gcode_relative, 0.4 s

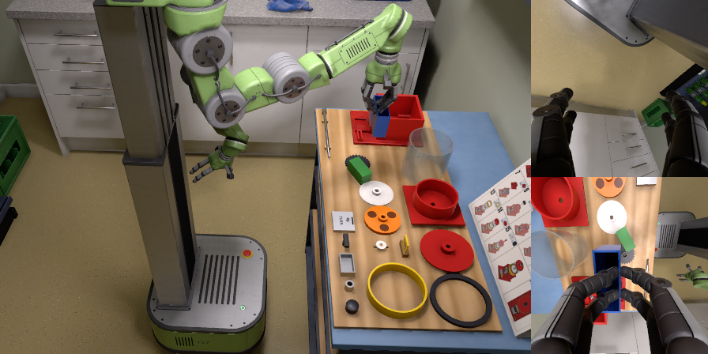R 528 33 1096, 0 0 -100, -100 -1 0, 0, tips 18 -6 146, 18 7 147, -18 6 146, -18 -6 145. L -2 257 591, -44 24 -87, -80 -55 25, 126, tips 18 74 147, 18 -74 147, -18 -74 147, -18 74 147. Base. Camera 249 -1135 1939, -2 71 -70, 100 4 1

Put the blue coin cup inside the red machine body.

T1 G91 G1 X59.1 Y31.0 Z0.7 A0.2 B0.0 C-0.5 S0.0
T2 G91 G1 X0.4 Y0.2 Z-0.1
